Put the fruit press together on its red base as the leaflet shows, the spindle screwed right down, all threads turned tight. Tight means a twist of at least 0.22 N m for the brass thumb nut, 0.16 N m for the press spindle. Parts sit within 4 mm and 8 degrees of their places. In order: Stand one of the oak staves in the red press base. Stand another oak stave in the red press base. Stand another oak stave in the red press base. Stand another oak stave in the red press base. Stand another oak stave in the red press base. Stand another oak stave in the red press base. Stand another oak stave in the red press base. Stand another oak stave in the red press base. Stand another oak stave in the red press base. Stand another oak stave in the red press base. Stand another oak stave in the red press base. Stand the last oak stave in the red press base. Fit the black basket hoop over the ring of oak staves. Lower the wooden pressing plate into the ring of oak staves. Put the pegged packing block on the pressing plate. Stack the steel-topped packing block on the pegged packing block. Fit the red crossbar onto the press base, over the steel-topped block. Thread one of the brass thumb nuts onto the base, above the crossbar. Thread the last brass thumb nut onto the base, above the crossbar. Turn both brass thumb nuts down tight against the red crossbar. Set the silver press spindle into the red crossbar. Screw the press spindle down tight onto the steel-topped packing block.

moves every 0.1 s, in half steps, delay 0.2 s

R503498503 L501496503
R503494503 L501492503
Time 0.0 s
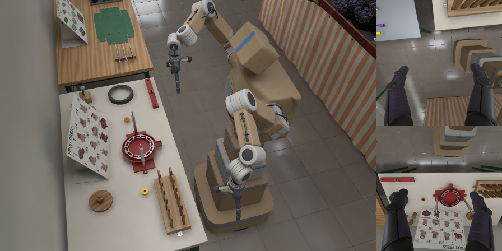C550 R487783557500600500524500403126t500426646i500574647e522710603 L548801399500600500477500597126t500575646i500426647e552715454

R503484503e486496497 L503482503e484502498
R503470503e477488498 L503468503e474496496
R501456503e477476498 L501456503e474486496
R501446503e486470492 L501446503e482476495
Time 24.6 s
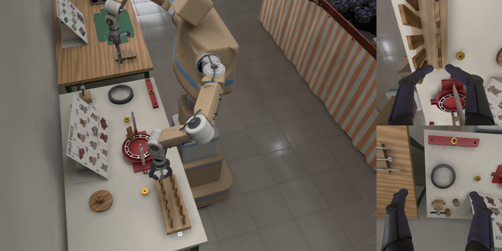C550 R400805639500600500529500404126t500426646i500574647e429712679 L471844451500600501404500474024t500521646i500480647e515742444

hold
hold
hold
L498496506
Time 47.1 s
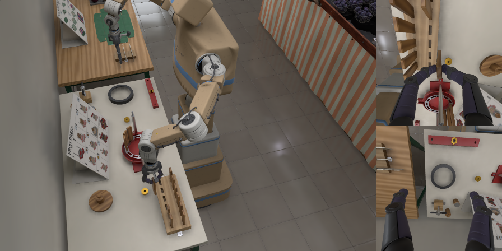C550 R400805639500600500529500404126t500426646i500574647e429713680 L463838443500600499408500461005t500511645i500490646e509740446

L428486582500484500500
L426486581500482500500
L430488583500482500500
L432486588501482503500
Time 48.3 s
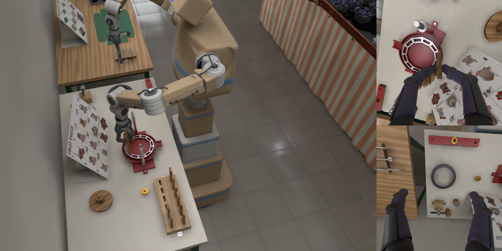C550 R400806640500600500529500404126t500426646i500574647e429713680 L424833501500600499430499429005t500511645i500490646e469740479

L503528503
hold
hold
hold
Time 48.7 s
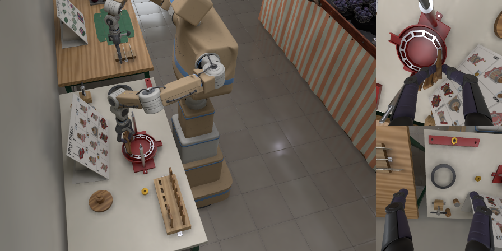C550 R400805640500600500529500404126t500426646i500574647e429713680 L423840505500600500431500428005t500511645i500490646e466744484

hold
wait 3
L501500496500498500500
L502502494501498498500
L504506495
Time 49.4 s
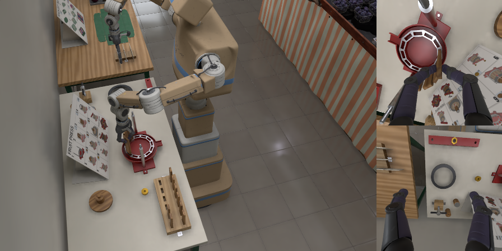C550 R400806640500600500529500404126t500426646i500574647e429713680 L423840505500600500431500428005t500511645i500490646e466744484

L505510498
L504512500
L504510500
L503506499
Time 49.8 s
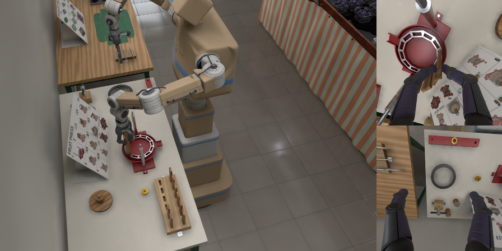C550 R400806640500600500529500404126t500426646i500574647e429713680 L423842504501600500431501427005t500511645i500490646e466745485

hold
hold
L505496498
hold
hold
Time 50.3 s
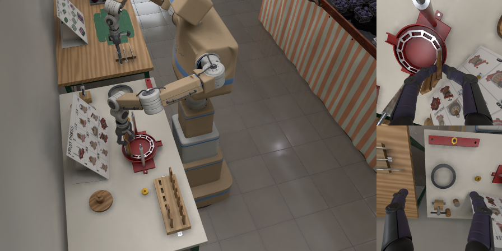C550 R400806640500600500529500404126t500426646i500574647e429713680 L423844504501600500431501427005t500511645i500490646e466747486

L504506500
L504514500
L503514499
L503508499t500491496i500514494
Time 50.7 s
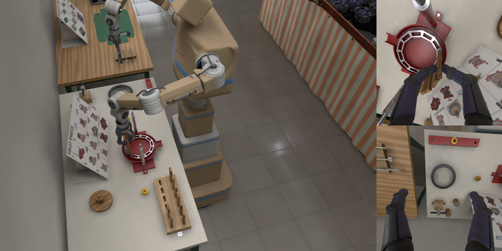C550 R400805640500600500529500404126t500426646i500574647e429713680 L423844504501600500431501427005t500511645i500490646e466747486

Lt500497499i500505498
L504496500t500501500i500499500
L504490500t500503500i500497500
L503484499t500505500i500495500
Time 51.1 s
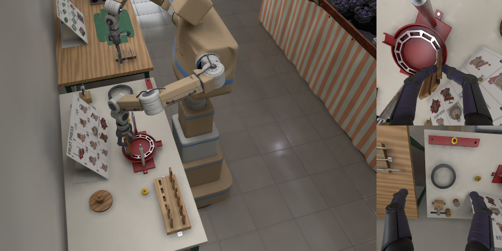C550 R400806640500600500529500404126t500426646i500574647e429713680 L423847504501600500431501427005t500512646i500490646e466749487

L503472499t500509500i500491500
L504460495t500506500i500493500
L509446478500502500500
L514444458500506500500
